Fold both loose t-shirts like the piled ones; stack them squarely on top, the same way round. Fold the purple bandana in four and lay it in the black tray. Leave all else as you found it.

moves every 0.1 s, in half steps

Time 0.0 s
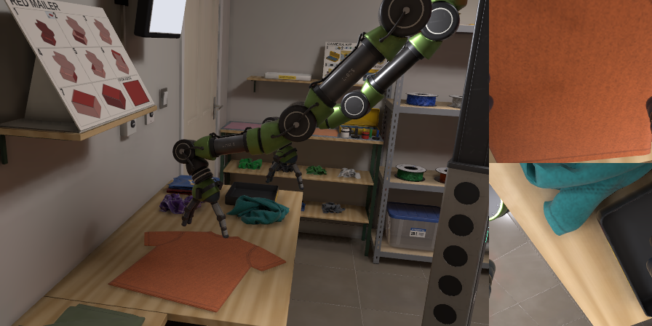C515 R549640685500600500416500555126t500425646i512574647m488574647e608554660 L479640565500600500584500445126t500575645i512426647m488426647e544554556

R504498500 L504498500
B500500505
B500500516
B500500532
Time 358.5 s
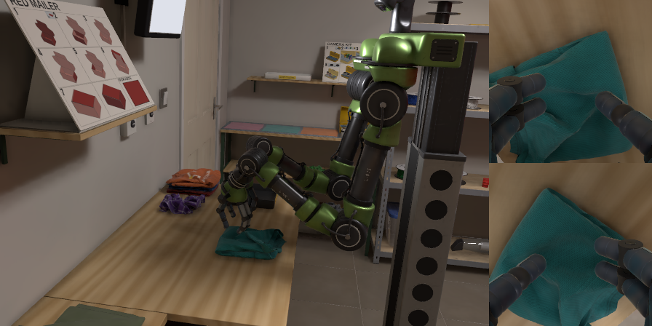C515 R504647616505600500586496551041t500470646i512528647m488528646e592628649 L499647585504600499416504555041t500530645i512471647m488472647e586630551

R454534503500512488500 L456534515498494488500
R458534501500510490500 L460534513498494490500
R466530501500508492500 L468530509498496492500
R474524501500506494500 L476524507498496494500
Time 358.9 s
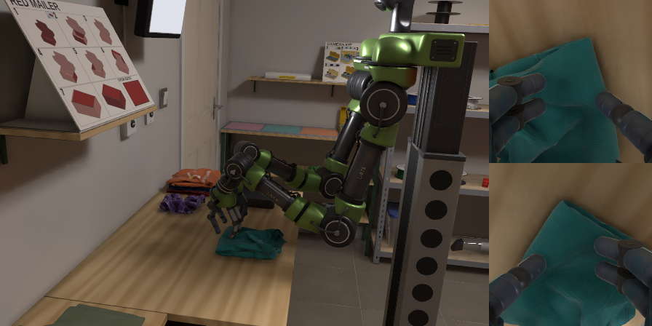C515 R498652616511599500588490547041t500470646i512528647m488528646e585626647 L493652587511599498415510552041t500530645i512471647m488472647e578629554

R482516502500504496500 L484516506
hold
hold
L502500500500500500500
L502498500
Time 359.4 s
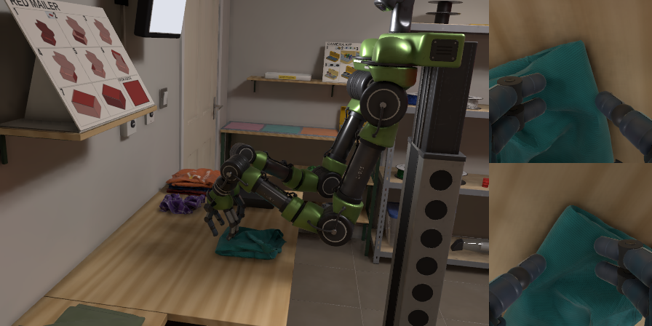C515 R496654616512599500588489545041t500470646i512528647m488528646e583625647 L492654587512599498415511551041t500530645i512471647m488472647e576629554

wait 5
L504498500
hold
hold
L502498500
hold
hold
R498512498498496500500 L500510502502512498500
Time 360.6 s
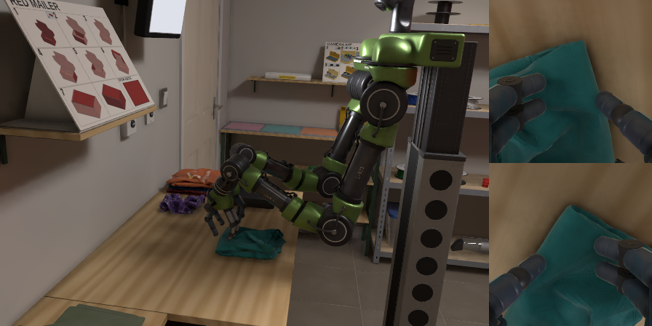C515 R496654616512599500588489545041t500470646i512528647m488528646e583625647 L492654587512599498415511551041t500530645i512471647m488472647e576629554

R496524496496490498500 L498522504502522498500
R494536496494488496500 L496534506504528496500
R496540496494486496500 L498538506504528496500
R498542496496488496500 L498540504504522496500
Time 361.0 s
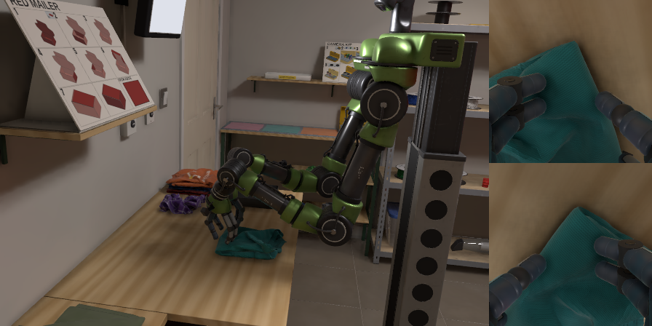C515 R495658616514599498586489551041t500470646i512528647m488528646e583625647 L491658588514599498422512562041t500530645i512471647m488472647e576628554

R500538498498490498500 L500538502502518498500
R500528498498494498500 L502528502
L502516502
hold
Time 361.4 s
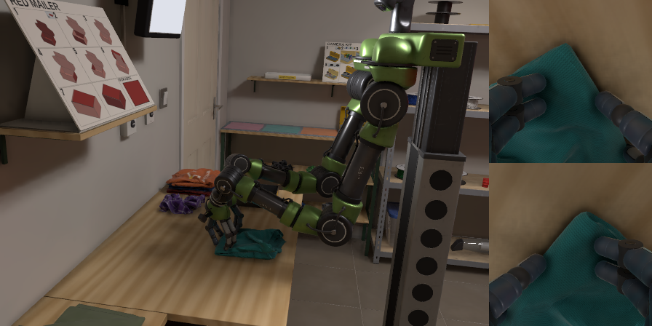C515 R495664615516599498583488554041t500470646i512528647m488528646e583625648 L491663588515599498428512568041t500530645i512471647m488472647e576628554

hold
Li500501500
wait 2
Li500500499
R504502500 L502502500
R504506500 L502504500
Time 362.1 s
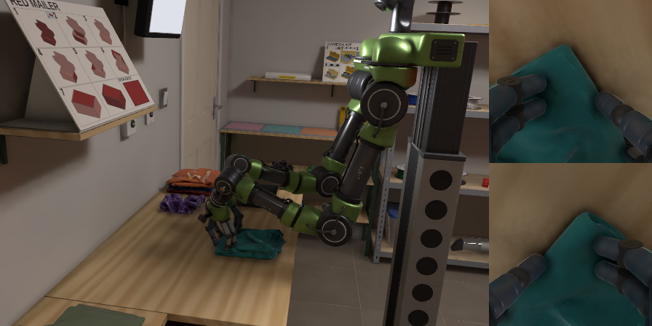C515 R495664615516599498583488554041t500470646i512528647m488528646e583625648 L491664588515599498428512568041t500530645i512471646m488472647e576628554

R504508500 L504508500
R504510500 L504508500
R504510500 L504510500
R504510500 L504510498i500501501
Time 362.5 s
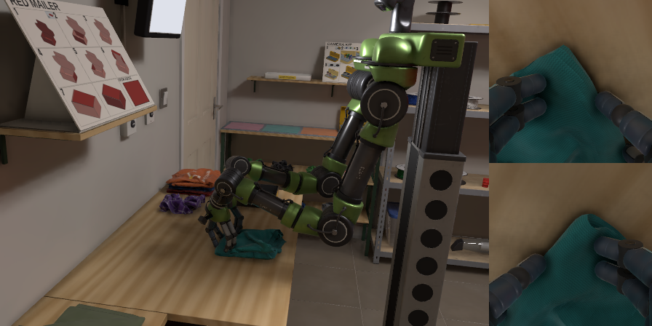C515 R495665615516599498583488554040t500470646i512528646m488528646e583625648 L491665588514599498428512568041t500530645i512471646m488472647e576629554

R502510500 L504510498m500499500
Ri500501500
L502506500
L502506500
R504508502 Li500500501
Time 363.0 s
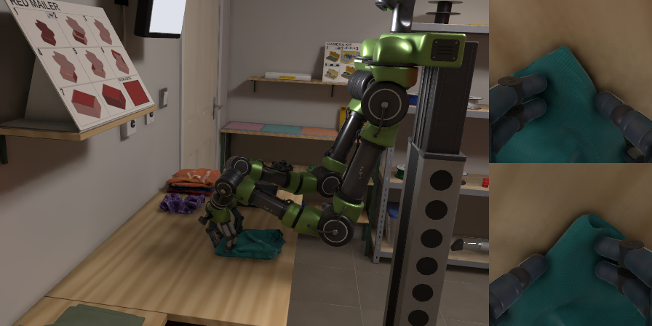C515 R495666615515599498583489554040t500471645i512529646m488528646e583625648 L491665588514599497428512568041t500530645i512472646m488472646e576629554

hold
Rm500500501
hold
Rt500503500i500497500m500496500 Lt500496500i500504500m500503500
R504508504500500496500t500504501i500496501m500494500 L502506498500500498500i500505500m500505500
R504506506500500494500t500504500 L502506496500500496500t500495500
R504506508500500492500t500505500i500496500m500494500 L500506494500500494500t500496500i500505500m500505500
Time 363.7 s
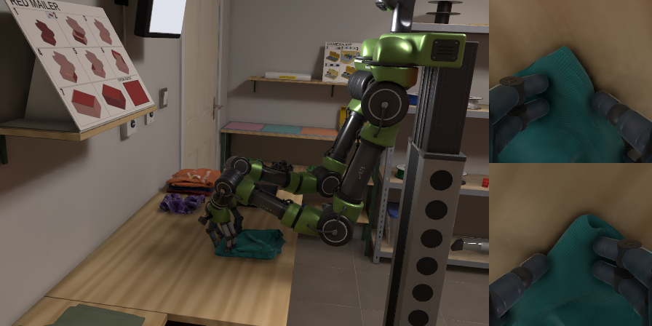C515 R495665615516599497583488555036t500473646i512527647m488525647e583625648 L491665588515599497428513568035t500526645i512473646m488475646e576628554

R504506508500500492500t500505500i500495500m500494500 L500506494500500494500t500496500i500505500m500505500
R502506508500500492500t500505500i500495500m500494500 L500506494500500492500t500496500i500505500m500505500
R504506508500500492500t500505500i500495500m500494499 L500506494500500492500t500496500i500499500m500505500
R504508508498500492500t500505500i500495500m500494499 L500506492500500492500t500496500m500505500
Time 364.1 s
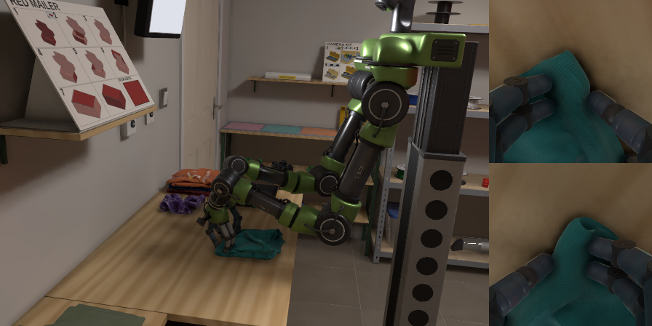C515 R495665616520598497582485555026t500478645i512522647m488520647e581624648 L491665587519598497428516568027t500522645i512476646m488480647e574628554

R504508510498500492500t500505500i500495500m500494500 L500506492500500492500t500496500m500505500
R504506510498500492500t500505500i500495500m500495500 L502506492t500496501m500505500
R504506510500500492500t500505500i500495500m500494500 L502506492498500492500t500496501m500506500
R504506510500500492500t500505500i500495500m500494499 L502508492498500492500t500495500m500506499
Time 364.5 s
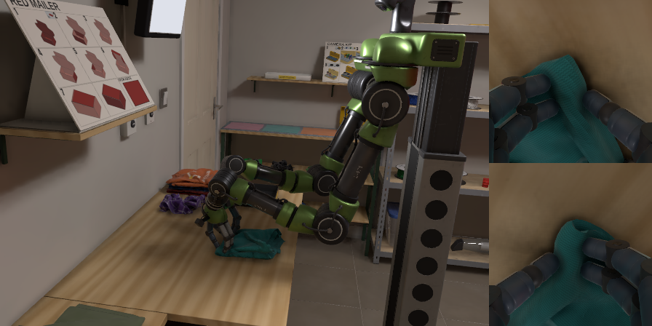C515 R495665617524597496582482555017t500482646i512518646m488515647e579624648 L491665587522597497429518568022t500519646i512475646m488484647e572627554

R502508510500498492500t500505500i500495500m500494499 L502508492498500492500t500494500m500506500
Rt500506499i500495500m500494499 L502508492t500494500m500506500
R504508506t500501499i500495500m500494499 L502506494498500496500t500494500m500506500
R504506504i500495500m500494500 L504508494t500500499m500508499
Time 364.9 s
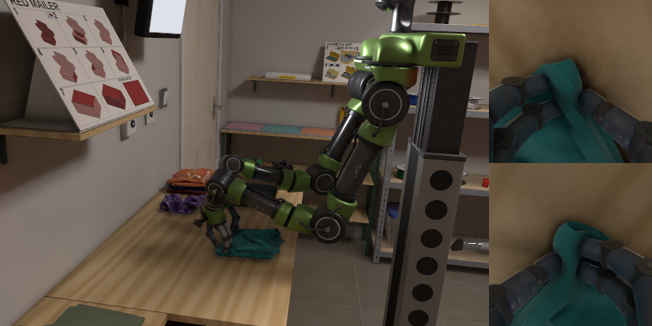C515 R495665618527596496581480555011t500484646i512514647m488511647e578623648 L491665586525597497429520568017t500515646i512475646m488487648e571627554

Rt500501500i500498500m500494500 Lm500509498
Rt500501500i500501500m500493499 Lt500494498i500502500m500506497
Rt500501500i500501500m500492499 Lt500485495i500509498m500512495
Ri500499500m500494499 Lt500477490i500515496m500517491
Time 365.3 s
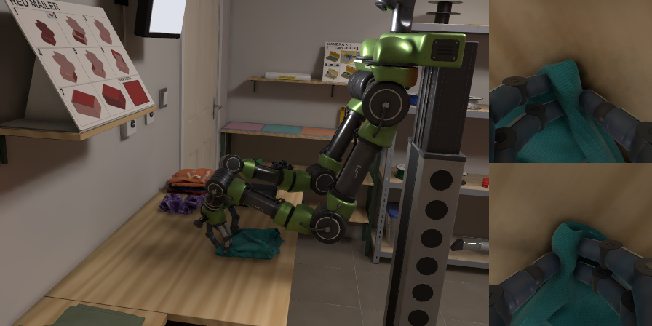C515 R496665618527596496581480555011t500483646i512514646m488508648e578623648 L491666586526597497430521568012t500513645i512477646m488491647e570627554

Rt500509497i500493498m500491496 Lt500478489i500515495m500518491
Rt500518492i500487495m500484491 Lm500518492
Rt500524489i500483493m500480489
Rt500521489
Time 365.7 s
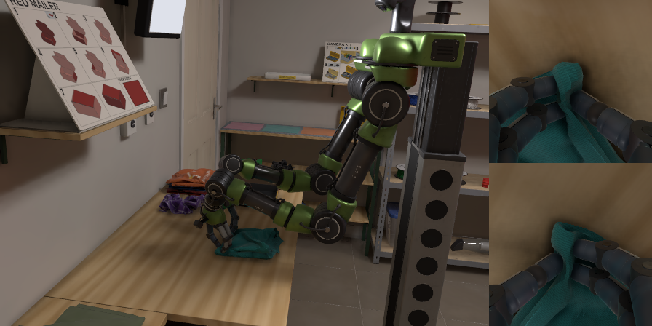C515 R495665618527596496581479555003t500487644i512509645m488505647e578623648 L491666586526596496430521568003t500507643i512483644m488492646e570627554

Li500509497
Rt500520490
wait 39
R504498502500500502500 L502496498500500502500
R504490500502502504500 L502486500500500504500
R506476500502502508500 L504472500500502508500
R508460498502500512500 L506458502500502510500
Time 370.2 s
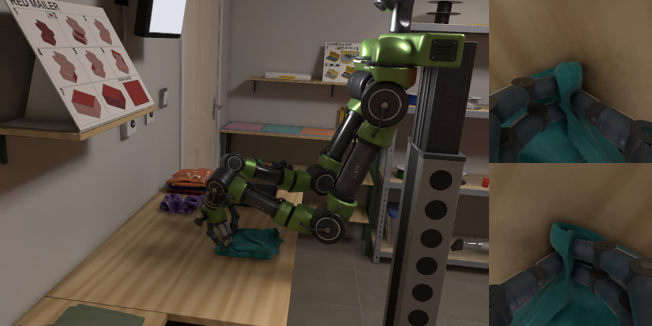C515 R496664618525597496582481555003t500487644i512508645m488505647e579624648 L491664586524597496429520568003t500508643i512483644m488492647e571627554

R510446498504500516500 L508442500502502514500t500483491
R510434498504500518500 L510432500502502516500
R510430498503500520500 L510428498504502518500
R510428498503500520500 L510426498503504520500
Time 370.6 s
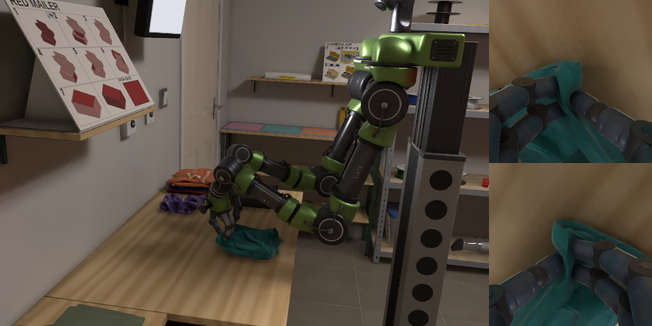C515 R497654617515599498583489555003t500487644i512508645m488505647e582625648 L492654586515599498429513569003t500507643i512484644m488492647e573628554

R510426498503500522500 L510424498503506522500
R510424498503500522500 L510424498503506522500
R510426500503500522500 L510426498503506522500
R510426500503500522500 L510426500503506524500
